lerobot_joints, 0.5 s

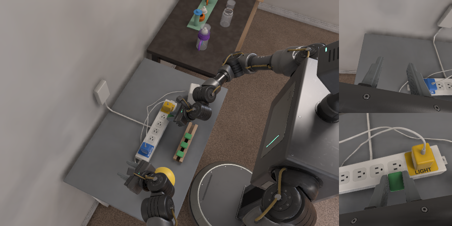R joints 42 23 -77 105 -36 -82 -66, 520 -89 79, 67 -1 -75, -1 -100 0, 27. L joints 44 57 -63 124 -27 -56 -85, 563 276 226, 80 -14 -58, -18 -98 0, 45. Torso joints 831. Base. Camera 330 472 1176, 16 -46 -87, -92 -40 4
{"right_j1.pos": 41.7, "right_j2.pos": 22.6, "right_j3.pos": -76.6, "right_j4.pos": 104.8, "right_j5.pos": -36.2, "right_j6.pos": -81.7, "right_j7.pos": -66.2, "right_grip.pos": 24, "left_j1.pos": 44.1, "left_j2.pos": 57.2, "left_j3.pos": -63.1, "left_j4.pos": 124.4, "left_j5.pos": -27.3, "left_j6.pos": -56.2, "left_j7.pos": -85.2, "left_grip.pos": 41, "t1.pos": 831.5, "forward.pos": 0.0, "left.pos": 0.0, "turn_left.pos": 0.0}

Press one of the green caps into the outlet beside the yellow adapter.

{"right_j1.pos": 45.1, "right_j2.pos": 21.9, "right_j3.pos": -78.3, "right_j4.pos": 99.5, "right_j5.pos": -34.9, "right_j6.pos": -76.9, "right_j7.pos": -66.5, "right_grip.pos": 0, "left_j1.pos": 44.1, "left_j2.pos": 57.2, "left_j3.pos": -63.1, "left_j4.pos": 124.3, "left_j5.pos": -27.3, "left_j6.pos": -56.2, "left_j7.pos": -85.2, "left_grip.pos": 41, "t1.pos": 831.5, "forward.pos": 0.1, "left.pos": 0.0, "turn_left.pos": 0.0}
